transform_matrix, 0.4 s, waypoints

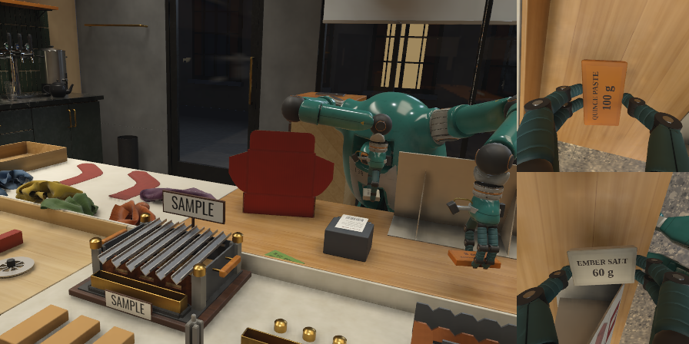R 294 93 97, 0 0 -100, -88 -48 0, 85, tips 0 -51 146, 12 51 147, -12 51 147. L 554 497 98, 0 0 -100, -80 -60 0, 51, tips 0 34 145, 12 -34 147, -12 -34 146. Base. Camera 1578 723 530, -72 -65 -26, -68 73 4
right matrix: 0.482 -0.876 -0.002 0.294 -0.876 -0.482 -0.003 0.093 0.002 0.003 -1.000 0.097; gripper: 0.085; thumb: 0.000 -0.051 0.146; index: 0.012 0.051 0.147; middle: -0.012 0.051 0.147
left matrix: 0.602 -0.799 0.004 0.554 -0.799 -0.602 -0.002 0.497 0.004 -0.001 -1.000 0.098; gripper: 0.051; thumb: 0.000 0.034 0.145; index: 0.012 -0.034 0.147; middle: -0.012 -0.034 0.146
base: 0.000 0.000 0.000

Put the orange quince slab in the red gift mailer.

right matrix: 0.482 -0.876 -0.002 0.294 -0.876 -0.482 -0.005 0.094 0.003 0.004 -1.000 0.107; gripper: 0.070; thumb: 0.000 -0.037 0.145; index: 0.012 0.041 0.147; middle: -0.012 0.040 0.147
left matrix: 0.291 -0.951 0.100 0.562 -0.947 -0.271 0.173 0.442 -0.138 -0.145 -0.980 0.157; gripper: 0.036; thumb: 0.000 0.021 0.143; index: 0.012 -0.023 0.145; middle: -0.012 -0.024 0.145
